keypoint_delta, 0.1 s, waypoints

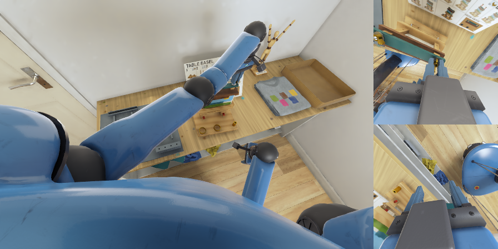R 309 704 205, 8 97 24, -22 25 -94, 66. L 247 496 530, 0 100 1, 90 0 44, 12. Base. Camera 1558, 0 88 48, 100 0 0

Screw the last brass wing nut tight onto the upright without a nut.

R501499500498501500498501500 L500509501490500494512500505 B500500500
